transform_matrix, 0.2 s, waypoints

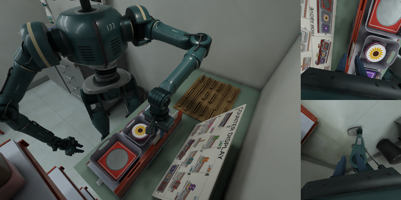R 114 -315 565, -7 41 -91, -100 2 8, 30. L 465 98 955, 1 0 -100, -91 -42 -1, 24. Base. Camera 765 -76 1509, -64 30 -71, 45 89 -3
right matrix: -0.053 -0.996 -0.067 0.114 -0.914 0.022 0.405 -0.315 -0.403 0.083 -0.912 0.565; gripper: 0.030
left matrix: 0.425 -0.905 0.009 0.465 -0.905 -0.425 0.001 0.098 0.003 -0.009 -1.000 0.955; gripper: 0.024
base: 0.000 0.000 0.000

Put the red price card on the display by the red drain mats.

right matrix: -0.053 -0.996 -0.067 0.114 -0.914 0.022 0.405 -0.315 -0.402 0.083 -0.912 0.565
left matrix: 0.423 -0.906 0.015 0.448 -0.906 -0.424 -0.009 0.127 0.015 -0.010 -1.000 0.979
